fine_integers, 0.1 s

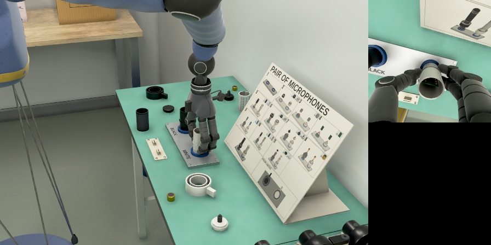R 624 -319 847, 0 0 -100, 11 -99 -1, 34, tips 0 -29 176, 15 28 178, -15 28 178. Base. Camera 138 -1417 1576, 32 82 -48, 93 -37 0
62426,-31939,84663,-31321,-1675,47,3415,0,-2852,17626,1517,2778,17812,-1517,2847,17798,0,0,0

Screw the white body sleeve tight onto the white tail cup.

62541,-31935,84612,-31155,3515,49,1923,0,-2052,17404,1517,2152,17659,-1517,2318,17630,0,1,-1
